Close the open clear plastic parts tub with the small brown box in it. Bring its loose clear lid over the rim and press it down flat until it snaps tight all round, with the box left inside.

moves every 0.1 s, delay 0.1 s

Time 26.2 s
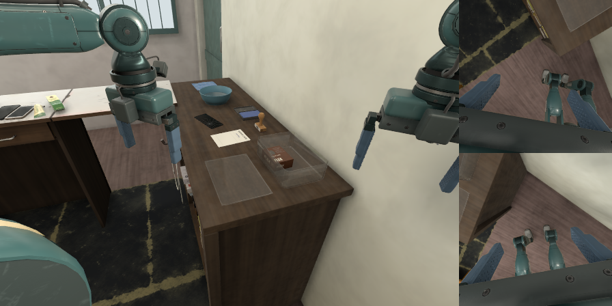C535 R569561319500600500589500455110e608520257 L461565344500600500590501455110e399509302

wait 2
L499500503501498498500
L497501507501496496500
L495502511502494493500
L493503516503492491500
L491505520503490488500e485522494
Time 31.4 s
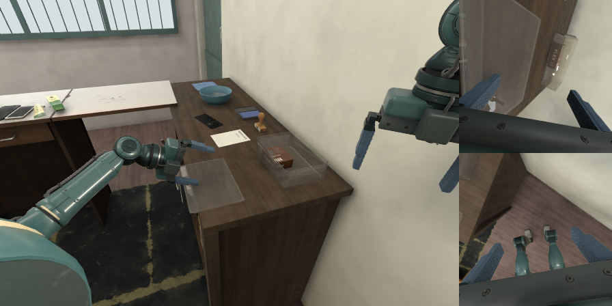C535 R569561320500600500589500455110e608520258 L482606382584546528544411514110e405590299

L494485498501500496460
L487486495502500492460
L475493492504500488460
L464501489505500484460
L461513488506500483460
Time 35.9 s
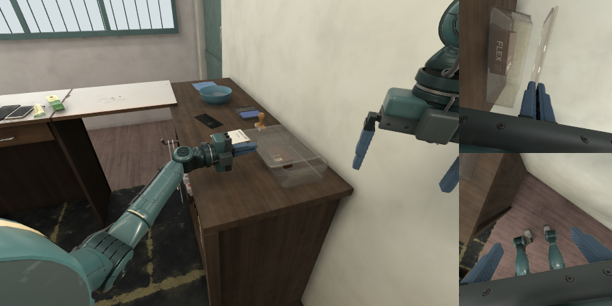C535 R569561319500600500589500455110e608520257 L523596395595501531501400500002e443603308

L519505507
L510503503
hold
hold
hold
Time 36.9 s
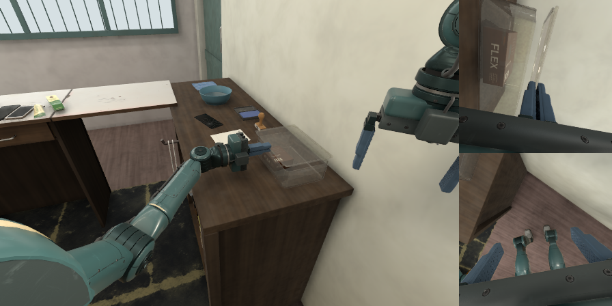C535 R569561319500600500589500455110e608520257 L532598398595501531501400500002e451601311

hold
L500506500
L500512500
L500512500
L501508500
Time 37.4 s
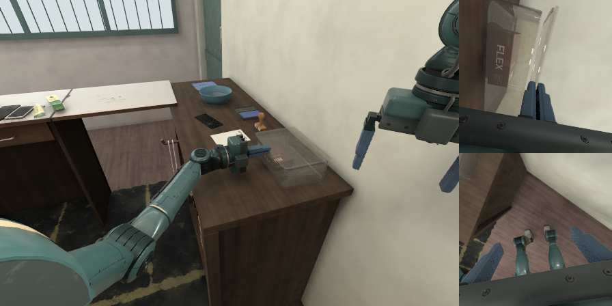C535 R569561319500600500589500455110e608520257 L532600398595501531501400500002e452601311

L501505500500499500500
hold
hold
hold
L500500500500500500516
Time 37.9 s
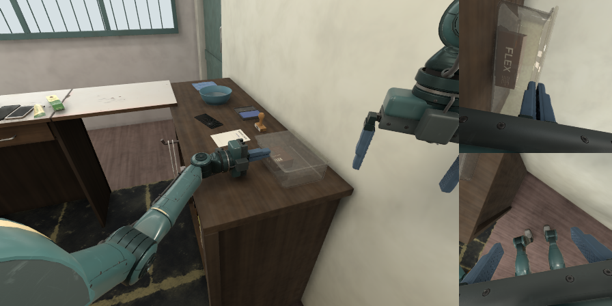C535 R569561319500600500589500455110e608520257 L532603398595501532501400500002e453602310

hold
hold
hold
hold
hold
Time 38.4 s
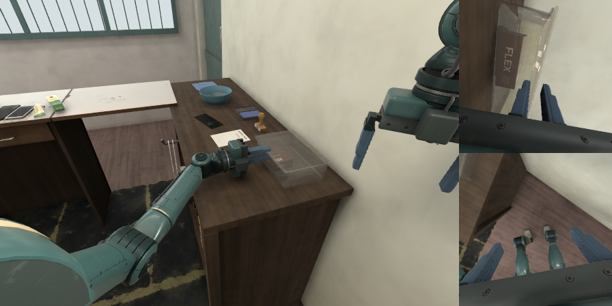C535 R569561319500600500589500455110e608520257 L532603398595501532501400500018e453602310

L499500500
L496500499
L491500497
L485500495
L485497495
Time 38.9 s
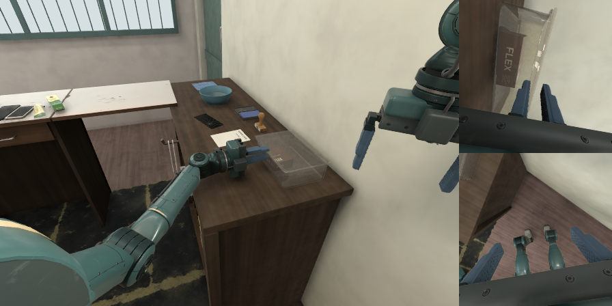C535 R569561319500600500589500455110e608520257 L530603398595501532501400500018e451602310

L490490496499501502500
L498485498498501506482
L505484501496500511500
L512486504495500514500
L519489506495501515500
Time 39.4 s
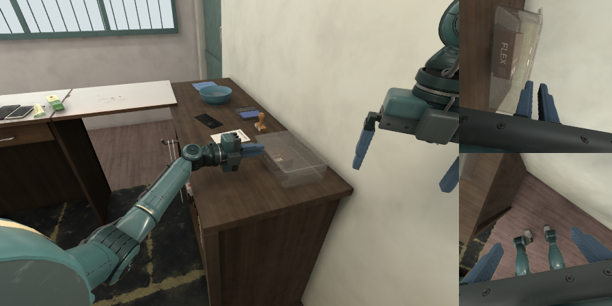C535 R569561319500600500589500455110e608520257 L526597396594511532510401504006e443600311

L526493508495500516500
L531498510495500516500
L533503511495500515500
L533509510495500515500
L528512508496500512500
